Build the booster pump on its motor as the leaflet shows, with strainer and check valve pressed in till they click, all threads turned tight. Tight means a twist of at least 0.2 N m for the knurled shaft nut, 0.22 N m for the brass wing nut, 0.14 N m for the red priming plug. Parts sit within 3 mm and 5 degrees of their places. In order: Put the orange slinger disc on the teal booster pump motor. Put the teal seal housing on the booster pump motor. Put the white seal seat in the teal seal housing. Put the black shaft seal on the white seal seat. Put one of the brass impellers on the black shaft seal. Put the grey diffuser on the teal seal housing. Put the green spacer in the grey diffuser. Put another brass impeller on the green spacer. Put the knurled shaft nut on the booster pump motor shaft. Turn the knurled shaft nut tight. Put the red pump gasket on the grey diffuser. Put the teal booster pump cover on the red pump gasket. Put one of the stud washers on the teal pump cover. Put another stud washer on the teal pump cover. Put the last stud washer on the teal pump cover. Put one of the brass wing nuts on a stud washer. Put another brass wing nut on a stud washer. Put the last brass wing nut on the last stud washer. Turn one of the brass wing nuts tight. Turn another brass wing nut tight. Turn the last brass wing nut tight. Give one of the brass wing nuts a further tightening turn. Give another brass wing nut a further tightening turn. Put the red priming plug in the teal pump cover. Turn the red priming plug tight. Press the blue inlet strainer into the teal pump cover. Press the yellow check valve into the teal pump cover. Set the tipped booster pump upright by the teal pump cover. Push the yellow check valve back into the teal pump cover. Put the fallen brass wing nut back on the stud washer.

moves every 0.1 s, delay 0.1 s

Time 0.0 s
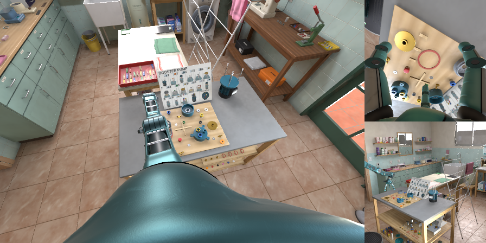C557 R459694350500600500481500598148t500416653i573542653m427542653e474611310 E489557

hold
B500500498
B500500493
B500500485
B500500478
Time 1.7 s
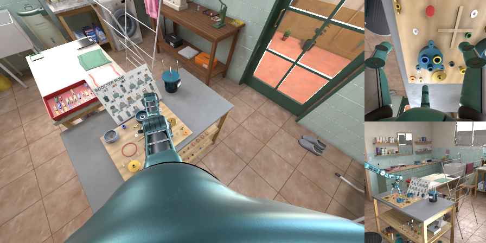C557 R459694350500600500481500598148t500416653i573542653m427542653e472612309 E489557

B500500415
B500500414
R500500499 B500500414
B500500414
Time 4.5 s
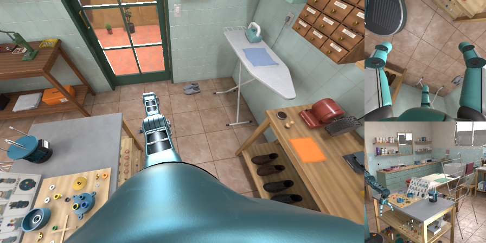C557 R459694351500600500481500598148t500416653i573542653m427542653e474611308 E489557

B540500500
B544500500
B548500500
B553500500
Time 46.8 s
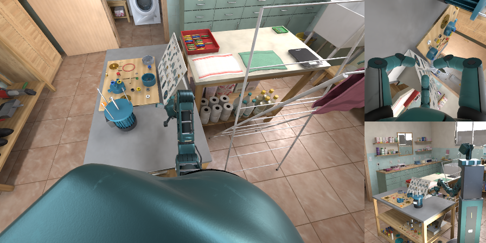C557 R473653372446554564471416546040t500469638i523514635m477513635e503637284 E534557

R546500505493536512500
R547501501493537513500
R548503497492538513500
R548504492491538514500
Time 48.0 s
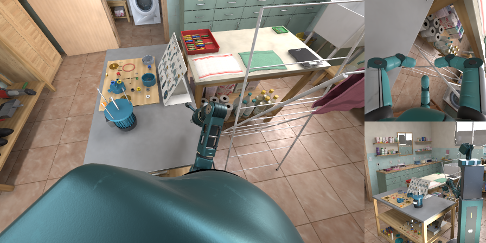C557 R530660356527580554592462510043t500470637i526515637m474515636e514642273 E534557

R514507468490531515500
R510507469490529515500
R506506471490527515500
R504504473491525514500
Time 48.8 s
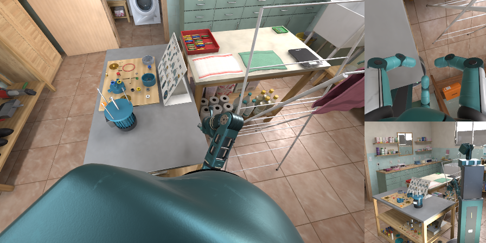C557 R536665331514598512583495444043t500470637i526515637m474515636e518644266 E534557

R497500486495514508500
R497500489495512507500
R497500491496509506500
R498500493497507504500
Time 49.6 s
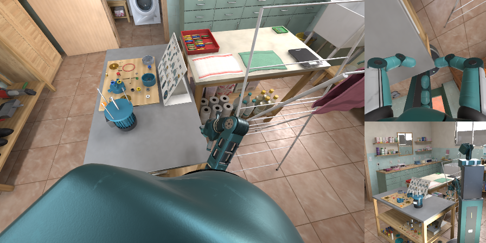C557 R533665323500600500567500426043t500470637i526515637m474515636e518645263 E534557

R500501500500500500500
hold
B499500498
B498500490
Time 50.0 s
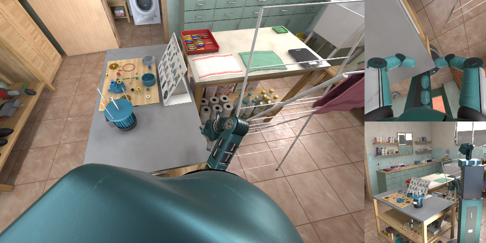C557 R533665323500600500567500425043t500470637i526515637m474515636e518645263 E534557

B496500478
R501499500 B493500464
R501499499 B490500452
B488501441
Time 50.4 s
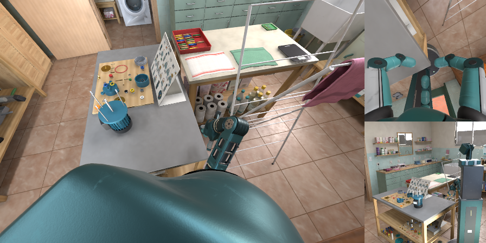C557 R534665323500600500567500426043t500470637i526515637m474515636e518645264 E534557

R500500499 B487501433
B485501427
B484501423
B484501420
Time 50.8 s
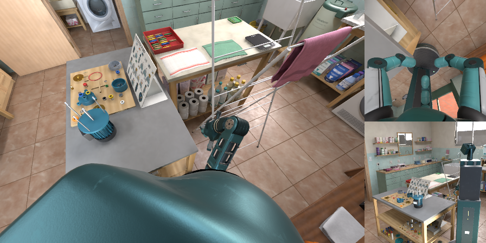C557 R534665323500600500567500426043t500470637i526515637m474515636e518645265 E534557

R500499499 B484501421
B485501423
R500500500 B486501428
B487501435
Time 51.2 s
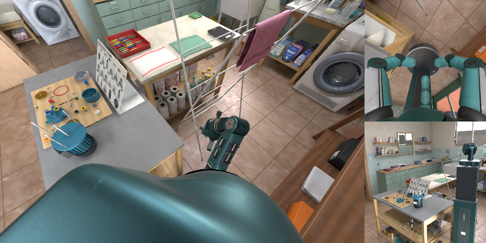C557 R534665323500600500567500425043t500470637i526515637m474515636e518645265 E534557

B488501443
B490501454
B493500466
R499500501 B496500479
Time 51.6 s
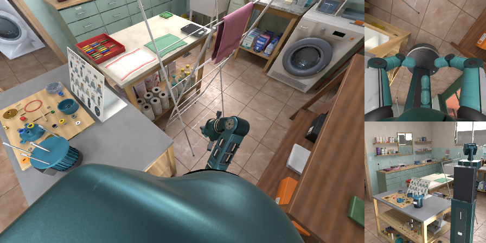C557 R534665323500600500567500426043t500470637i526515637m474515636e518645264 E534557

B498500491
B494500498
B485500500
B475500498
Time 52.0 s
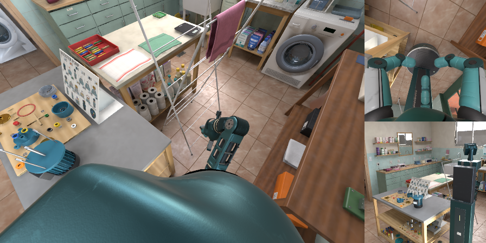C557 R533665323500600500567500426043t500470637i526515637m474515636e518645263 E534557

B465500495
B455501493
B447501492
R499500499 B441501493
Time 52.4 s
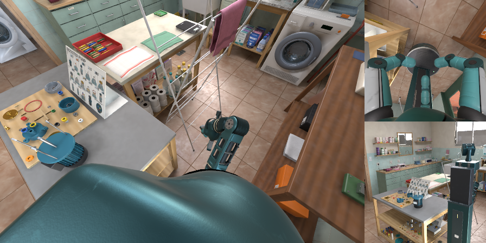C557 R534665323500600500567500426043t500470637i526515637m474515636e520645265 E534557

B436501493
B433501491
B431501491
B431501492
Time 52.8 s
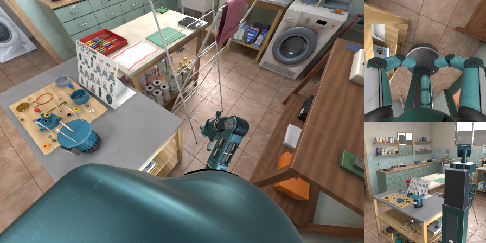C557 R534665323500600500567500426043t500470637i526515637m474515636e520645266 E534557

B433501492
B437501492
B442500493
B448500495
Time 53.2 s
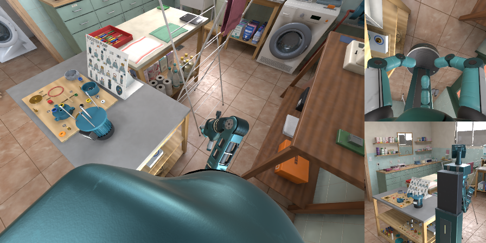C557 R534665323500600500567500426043t500470637i526515637m474515636e520645266 E534557

B457500494
B466500494
B476500497
B486500498
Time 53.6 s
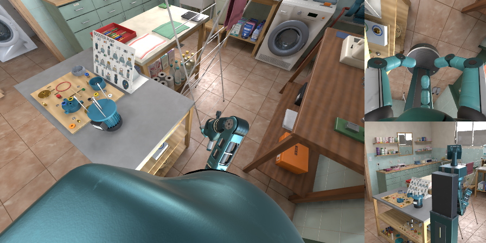C557 R534665324500600500567500426043t500470637i526515637m474515636e519645265 E534557

R501501502 B495500498
B497500494
B494500487
B488500479
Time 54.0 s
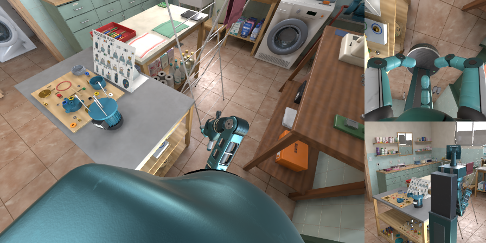C557 R533665323500600500567500426043t500470637i526515637m474515636e518645263 E534557

B484501473
B480501467
B476501461
R501500500 B472501455
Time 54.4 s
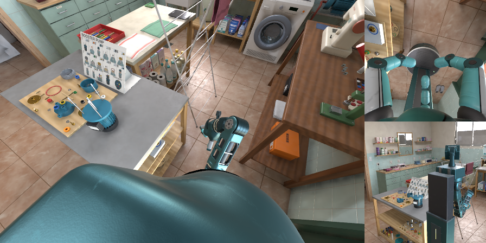C557 R534665323500600500567500426043t500470637i526515637m474515636e518645265 E534557

B469502448
B465502443
B462502439
B460502434
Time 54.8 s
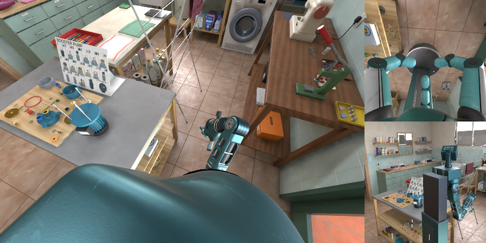C557 R534665323500600500567500426043t500470637i526515637m474515636e518645265 E534557

B457503428
R500500500 B454503424
B453504422
B451504419
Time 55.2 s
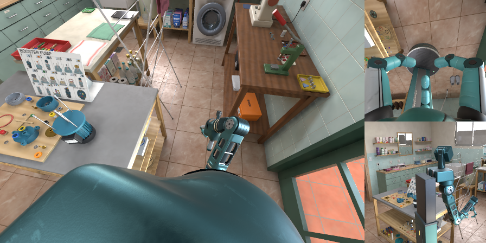C557 R534665323500600500567500426043t500470637i526515637m474515636e518645266 E534557

B450504418
B449504418
B449504415
B448505414
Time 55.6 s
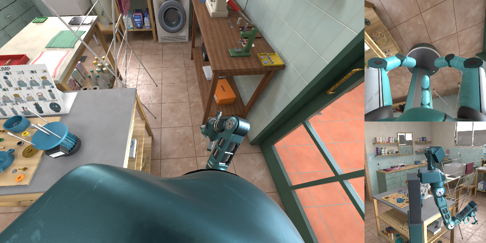C557 R534665323500600500567500426043t500470637i526515637m474515636e518645266 E534557

R500500500 B448505414
B448505416
B450504419
B451504420
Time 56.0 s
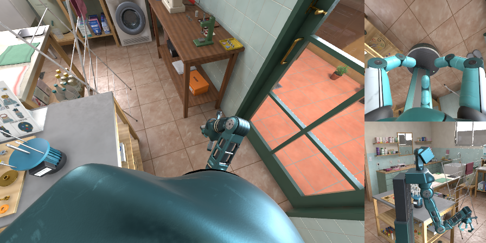C557 R534665323500600500567500426043t500470637i526515637m474515636e518645267 E534557

B453504422
B454504424
B456504429
B459503433
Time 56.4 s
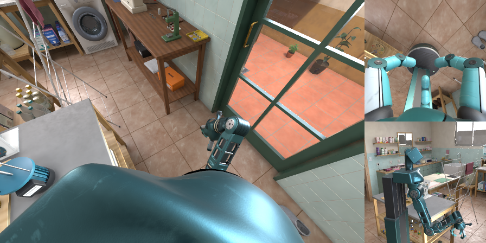C557 R534665323500600500567500426043t500470637i526515637m474515636e519645266 E534557

R499500501 B462503438
B465503442
B468503448
B471502456
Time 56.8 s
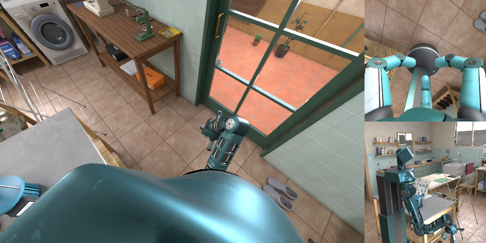C557 R534665323500600500567500426043t500470637i526515637m474515636e519645265 E534557

B475502463
R499500500 B479502469
B483501475
B487501482
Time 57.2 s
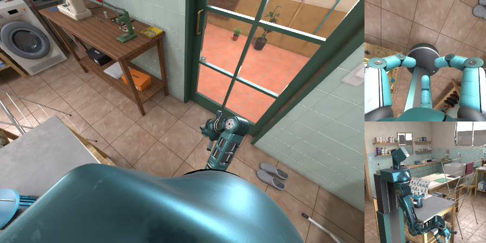C557 R534665323500600500567500425043t500470637i526515637m474515636e519645265 E534557

B491501487
R500500501 B496501492
hold
hold
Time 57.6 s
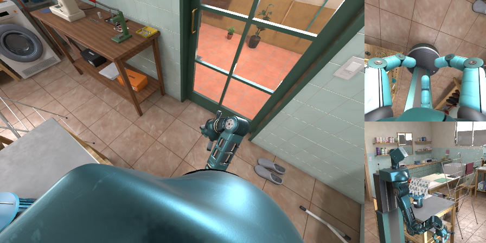C557 R534665324500600500567500426043t500470637i526515637m474515636e519645264 E534557

R500501501
hold
hold
hold
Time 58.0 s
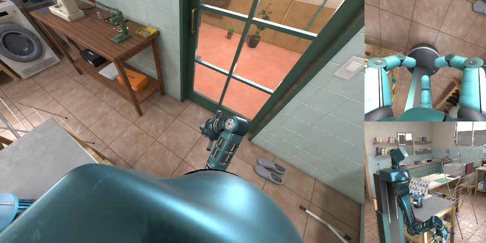C557 R534665323500600500567500426043t500470637i526515637m474515636e518645263 E534557

hold
hold
B499500500
B495500500
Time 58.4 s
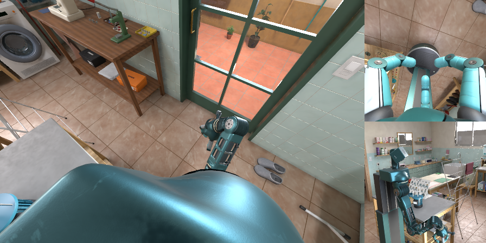C557 R534665323500600500567500426043t500470637i526515637m474515636e518645263 E534557

B489500500
B482500502
B476500504
B471500505
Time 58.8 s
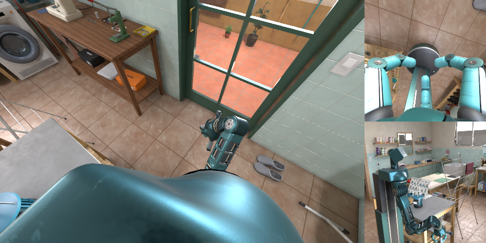C557 R533665323500600500567500426043t500470637i526515637m474515636e519645264 E534557

B466499506
B460499506
B455499504
B450499502
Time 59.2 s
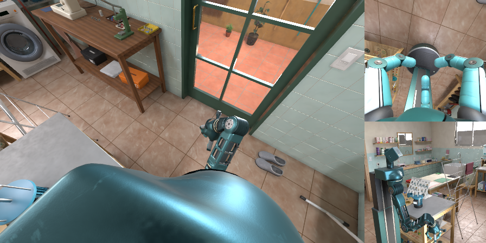C557 R533665323500600500567500426043t500470637i526515637m474515636e518645263 E534557

B445499502
B441499500
B438499499
B435499498
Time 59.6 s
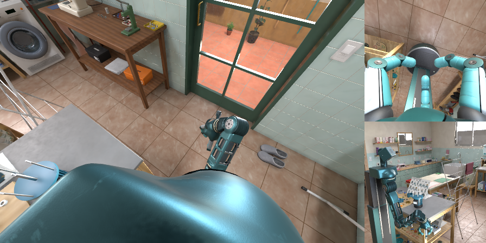C557 R534665323500600500567500426043t500470637i526515637m474515636e520645266 E534557

B432499497
B429499496
B427499495
B425499494
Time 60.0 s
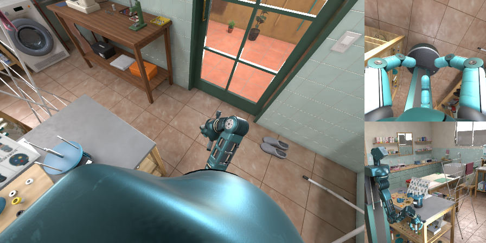C557 R533665323500600500567500426043t500470637i526515637m474515636e520645266 E534557

B425499493
B425500492
B425500492
B425500494
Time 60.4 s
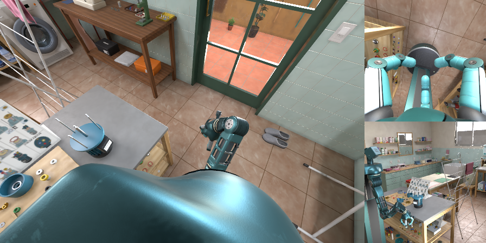C557 R534665323500600500567500426043t500470637i526515637m474515636e520645267 E534557

B426499495
B427500494
B430500494
B432500495
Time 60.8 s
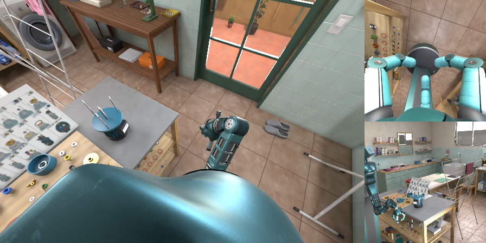C557 R534665323500600500567500426043t500470637i526515637m474515636e520645267 E534557

B435500496
B438500495
B442500495
B446500496
